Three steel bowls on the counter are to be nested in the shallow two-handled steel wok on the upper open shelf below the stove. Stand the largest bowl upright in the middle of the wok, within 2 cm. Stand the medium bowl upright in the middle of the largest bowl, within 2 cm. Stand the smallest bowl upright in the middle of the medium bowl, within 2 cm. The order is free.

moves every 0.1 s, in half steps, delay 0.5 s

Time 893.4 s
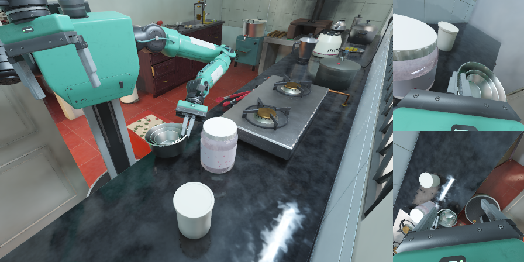C538 R435549345517597484402516490110e339503321 L491612385479542412403482515007e537586520

L498498502500500500500
hold
hold
L498494502500502502500
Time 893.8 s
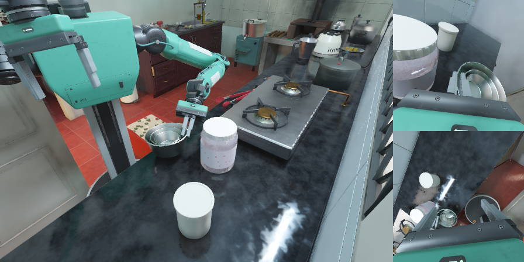C538 R435549345517597484402516490110e339503321 L492612385479541411403482514007e530598522

L500476502499510504500
L503456505499520504500e546428494
L506438509499526506500e555398498
L509432516499530508500e544402504
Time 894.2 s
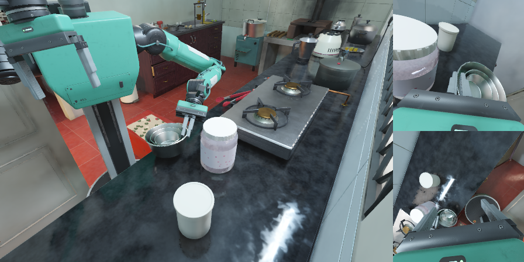C538 R435549345517597484402516490110e339503321 L492612385480541411403482514007e525605523

L510428532498530510500e515434517
L508426548498532510500e491478529
L503438562500528510500e473510536
L502454569500520510500e456542541
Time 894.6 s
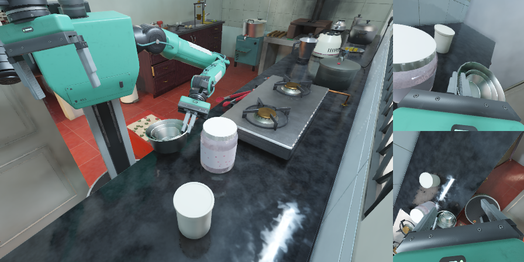C538 R435549345517597484402516490110e339503321 L492607385470541414405480523007e530597522

L503470572501514508500e447554545
L504480582499508506500e428568550
L503490596e404578558
L503502608499498504500e381582564
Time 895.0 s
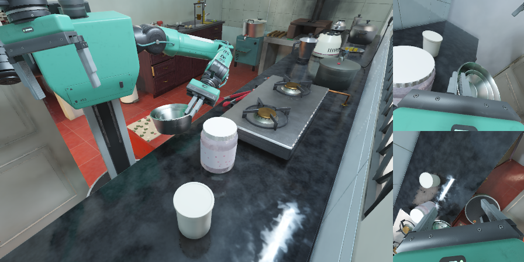C538 R435549345517597484402516490110e339503321 L495592393450538422413476544007e535582526

L504510613501494504500
L505520611502490502500
L503526606502488502500
L504532604502486500500
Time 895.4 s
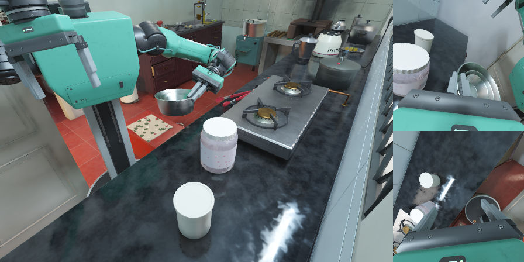C538 R435549345517597484402516490110e339503321 L496586408442536427419473551007e524591536

L506538603502482500500e351520537
L506544601504480503500
L507550599504478503500
L507558597504476501500e359520493
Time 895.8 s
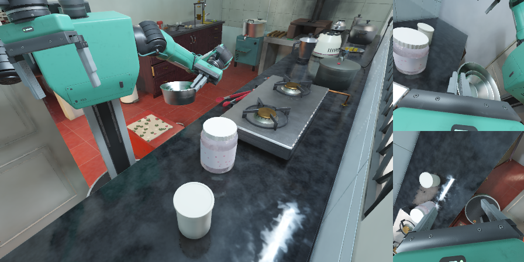C538 R435549345517597484402516490110e339503321 L498589431445535424417472548007e498607549

L510564593504474501500e367532472
L509568589506472501500e379522470
L509574585506472503500
L510580583508470503500
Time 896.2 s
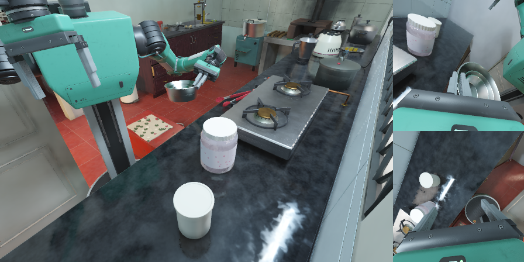C538 R435549345517597484402516490110e339503321 L500597452455536418411472537007e467612557

L508582579508468503500
L507586574508466501500
L508588568506464501500
L507592566506464503500
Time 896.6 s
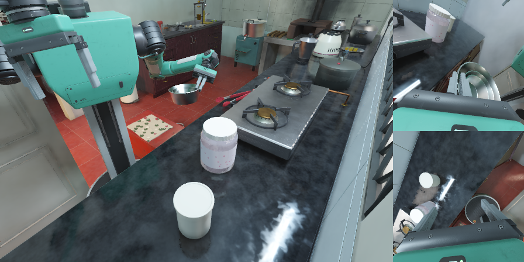C538 R435550345517597484402516490110e339504321 L503610471471538412406473519007e440617554

L507594562508464503500
L505586554508466503500
L502574543506470503500
L501550529504480503500
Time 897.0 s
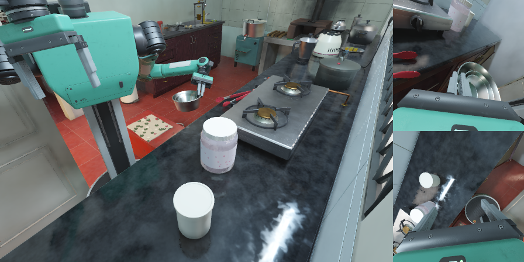C538 R435549345517597484402516490110e339504321 L506628486491541409404472496007e421617548

L500522514
hold
L498498500500500500500
L498496500
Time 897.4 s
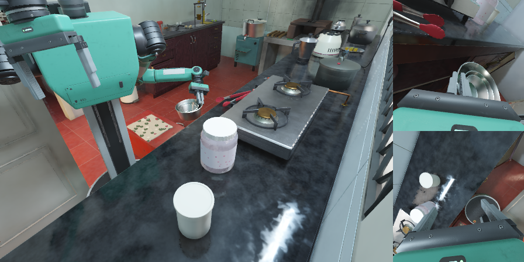C538 R435549345517597484402516490110e339504321 L507647498513545412409471471007e408619539

hold
R498500502 L498500502
R498508502e500510500 L500508502e500510498
R498520502e500522500 L500520502e500522498
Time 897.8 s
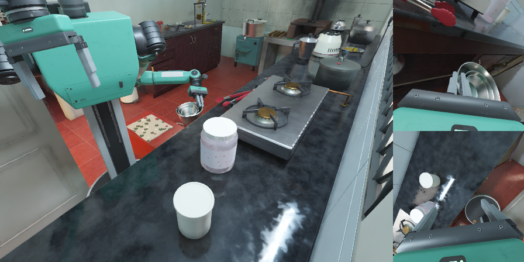C538 R435549345517597484402516490110e339504321 L508652501518547414411471465007e405620536

R500532502e500534500 L498530502e500534500
R500542502e502542500 L498540502498500502500e500540500
R498550502e500546498 L498550502e500544498
R498550502e500546498 L500550500e500544498
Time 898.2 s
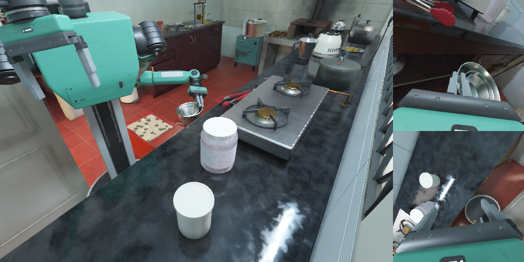C538 R435550345517597484402516490110e339504321 L507652501519547414411472465007e405620536

R498544502e500544500 L500542500e500542500
R498540502e500542500 L500538502e500540502
R498536502e500540500 L498536502e498538502
R498536502e500540502 L498536502e498538502
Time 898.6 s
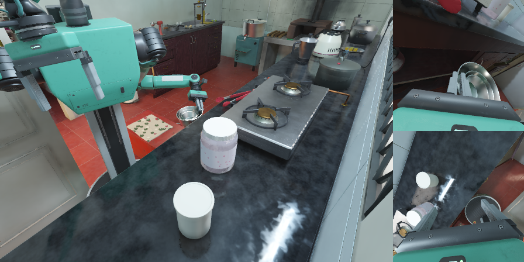C538 R435558345517597484402516490110e339510321 L507660501519547414411471465007e405626535

R498538502e500540502 L498538502e498540500
R497538504e500540500 L500538502e500542500
R497540504e500542500 L500540500e500540500
R500538502e500540500 L498538500e500540502
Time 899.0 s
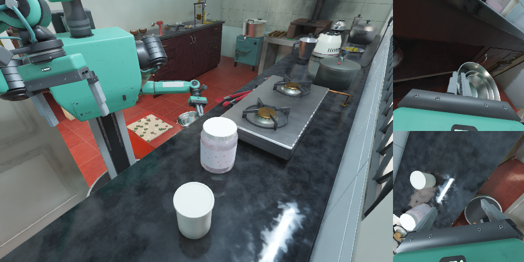C538 R435567345517597484402516490110e339519320 L508669501519547414411471465007e405635535

R500540502e500542500 L498538502e498540502
R498540502e500542500 L498538502e498542502
R498542502e500544500 L500542502e500542500
R498538502e500542500 L500540502e500542500
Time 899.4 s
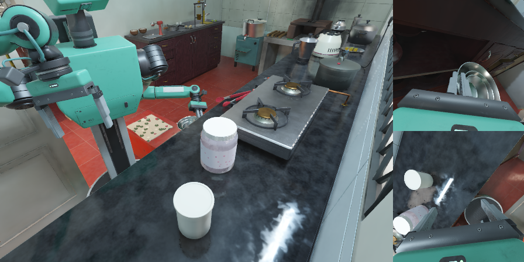C538 R435576345517597484402516490110e339528320 L508678501519546413411471465007e405644535

R498538502e500540500 L500538502e500540500
R498536502e500538502 L498534500e498538502
R498538502e500540502 L498536500e498540502
R500536502e500542502 L498536502e498540502
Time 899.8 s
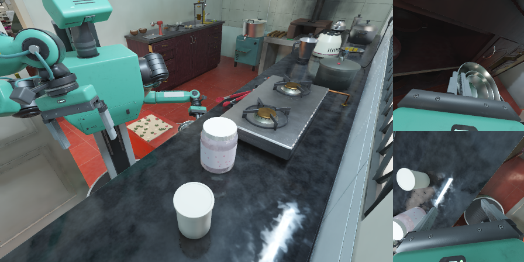C538 R435584345517597484402516490110e339536320 L507686501519547413411471465007e405653535

R500526502e502536502 L500528502e499538504
R498514502e500522502 L500514502e499524504
Le500508502
hold
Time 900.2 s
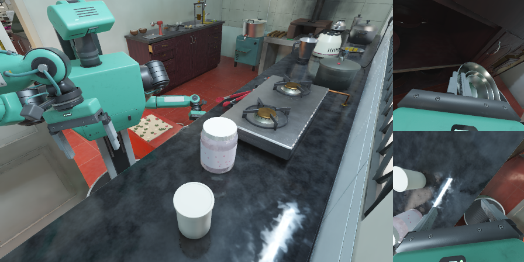C538 R435593345517597484402516490110e339545321 L508695500519547414411471465007e405661535

hold
hold
hold
L525506494500492502500
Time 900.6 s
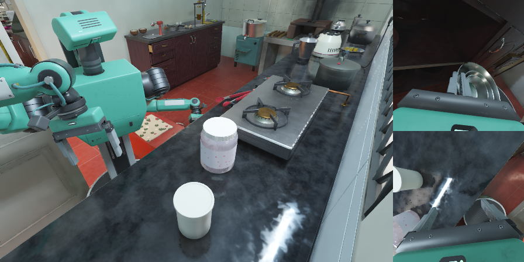C538 R435598345517597484402516490110e339552321 L508700501519546413411471465007e405669536

L557514488500484502500
L585520481499478504500
L598522477499474506500
L604522474499470506500
L604522474499468506500
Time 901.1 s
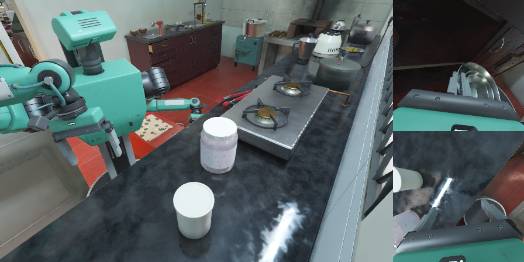C538 R435598345517597484402516490110e339552321 L508700501519547413411471465007e405668535

L603520472497468504500
L603518470497468504500
L601516467495466503500
L602514465495464503500
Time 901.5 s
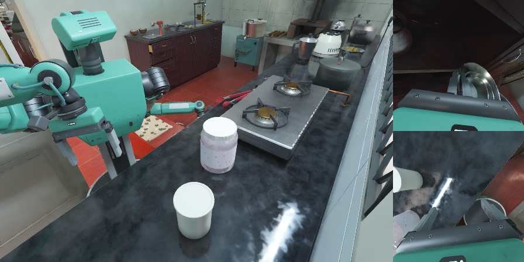C538 R435598345517597484402516490110e339552321 L523704497530547417417469453007e414675534

L600512461493464503500e557544441
L599508459494462501500e557544431
L593502458494462499500e551542422
L587496457496462497500e548538413
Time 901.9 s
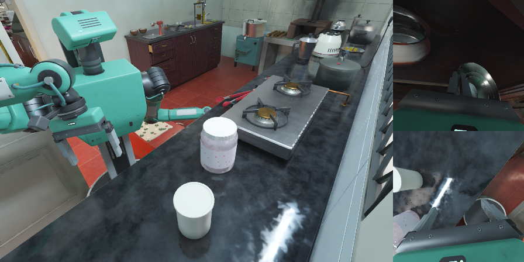C538 R435598345517597484402516490110e339552321 L545709490546547425431466436007e427684529

L585494454497464495500e550536399
L586494452497464495500
L588492453497464495500
L590490451497464493500
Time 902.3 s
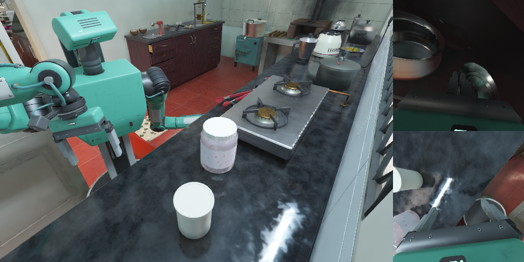C538 R435598345517597484402516490110e339552321 L566712482563546437450463422007e438693517

L594488454497468493500e571504364
L595486458499472494500
L598484465499478494500
L601486469499482494500
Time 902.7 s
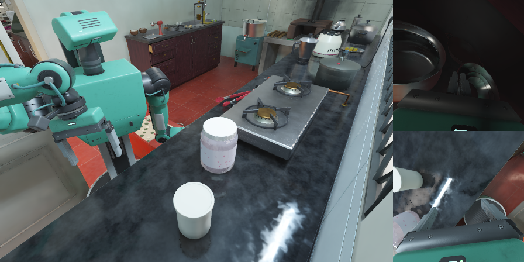C538 R435598345517597484402516490110e339552321 L585711472579543455470463412007e449700497

L602492477499486496500
L599502481498490500500
L581526488497494506500
L558550492498496510500
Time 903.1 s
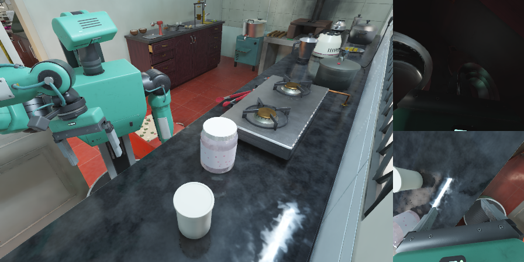C538 R435598345517597484402516490110e339552321 L604710463589539475490463408007e463701471

L531556495498498512500
L513544498498500510500
L502524500499500506500
hold
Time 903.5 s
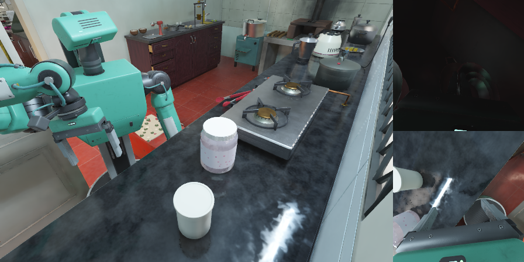C538 R435598345517597484402516490110e339552321 L625709457592536484499463407007e482696458

L498496502
hold
L500498500498502500500
L509508494496506501500
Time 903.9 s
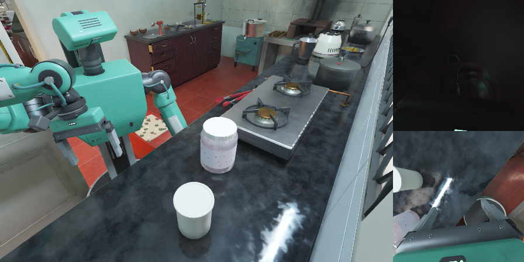C538 R435598345517597484402516490110e339552321 L634720455589543486503463407007e492692457

L521520487495508503500
L521528487495508503500
L514528490497506504500e526490515
L505524495e517492509
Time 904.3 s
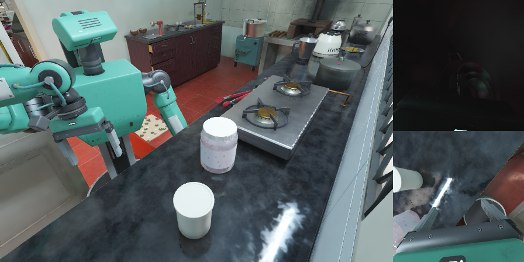C538 R435598345517597484402516490110e339552321 L634721456589544486503463407007e492692457

L503516496500502500510e509496506
L500506502500502500506
L498504502
hold
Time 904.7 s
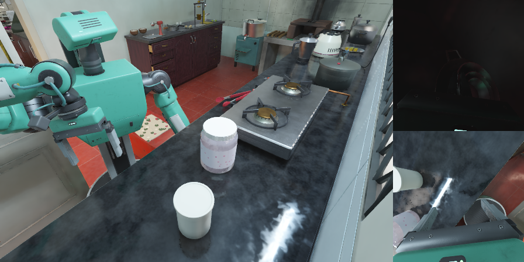C538 R435598345517597484402516490110e339552321 L638726453587545480500461408007e497690462

hold
hold
hold
hold
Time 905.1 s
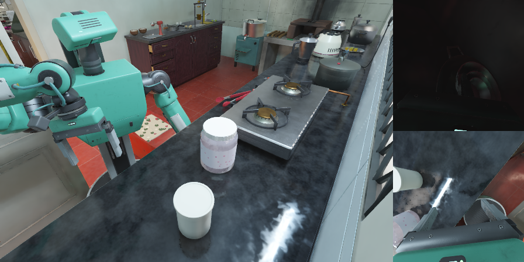C538 R435598345517597484402516490110e339552321 L639729453586546479498461408013e499690464

hold
hold
L500496500
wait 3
L499480506500500498500
L497460508503500496500
L487442502507502493500
L472436495512504490500
L441446491512508490500
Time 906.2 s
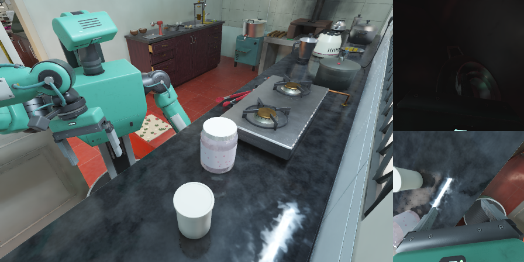C538 R435598345517597484402516490110e339552321 L639729453586546479498461408013e499690464

L410460490510512490523
L392472489508514491500
L388478490506516491540e393532530
L386482490505516493535e394526534
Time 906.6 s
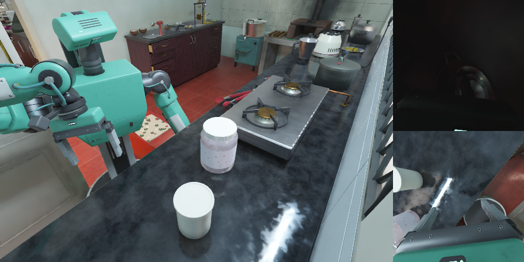C538 R435598345517597484402516490110e339552321 L637721454587544480496464407013e497691463

L386486490505516495540e395520540
L386486490505516495534e396514547
L390486493503516492521e400506547
L401490495503514494500e411500545
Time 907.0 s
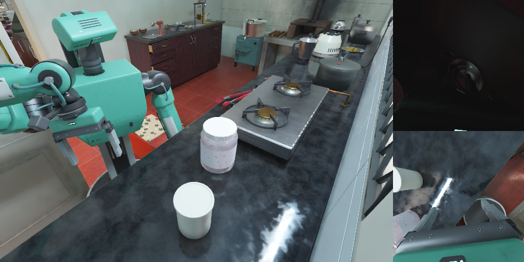C538 R435598345517597484402516490110e339552321 L619713452588540476487472405044e480698465

L420494494503512496500
L454496496
L484498499
hold
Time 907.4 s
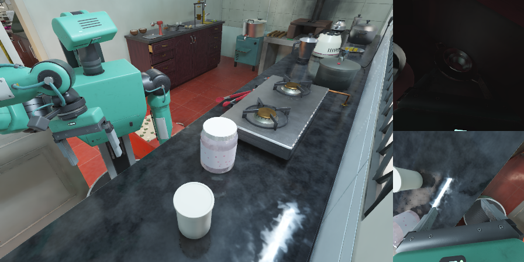C538 R435598345517597484402516490110e339552321 L595710450587537467475476406110e458702473

L500500502
hold
hold
L500500502
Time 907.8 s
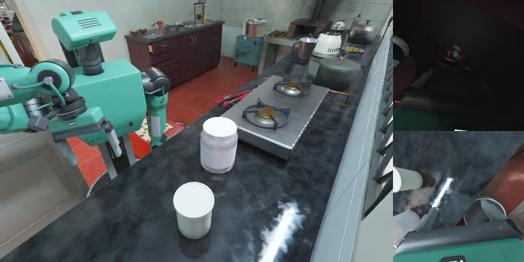C538 R434598345517597484402516490110e339552321 L582709449585536462468479408110e443702481

hold
hold
hold
hold
hold
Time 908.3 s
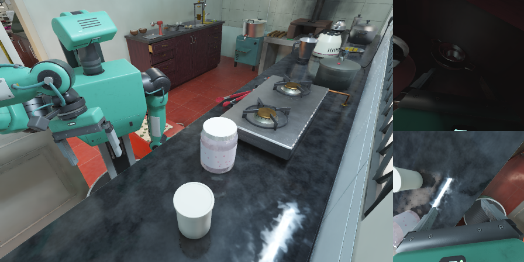C538 R435598345517597484402516490110e339552321 L582709449585536462468478408110e443702481

hold
hold
hold
hold
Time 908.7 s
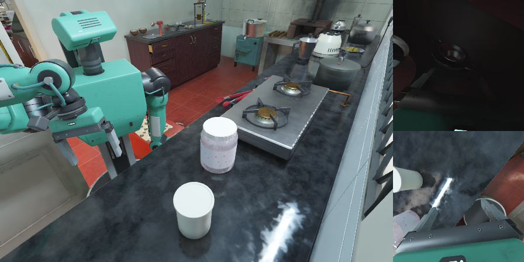C538 R434598345517597484402516490110e339552321 L582709449585536462468478408110e443702481

hold
hold
hold
hold
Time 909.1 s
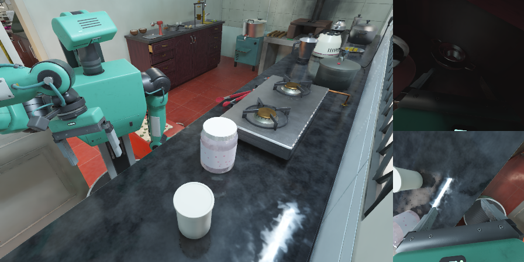C538 R434598345517597484402516490110e339552321 L582709449585536462468479408110e443702481

done
